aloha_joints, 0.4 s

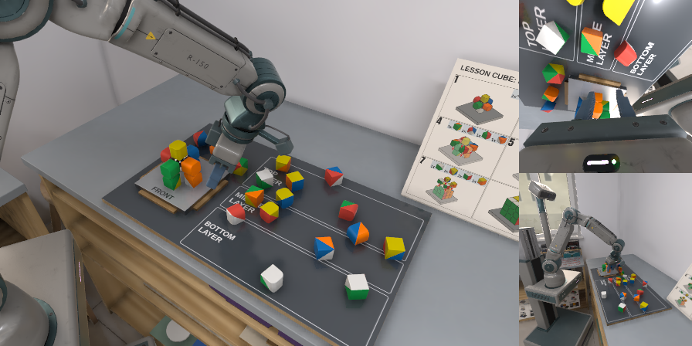R joints -22 25 -15 104 24 71 31, 471 143 867, -32 24 -92, -58 -81 -1, 39. Torso joints 377. Camera 325 -405 1351, 31 70 -65, 92 -40 1
[-0.390, 0.436, -0.262, 1.810, 0.417, 1.240, 0.549, 0.35, 0.377]

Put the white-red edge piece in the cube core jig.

[-0.333, 0.552, -0.217, 1.635, 0.145, 1.375, 0.017, 0.35, 0.377]
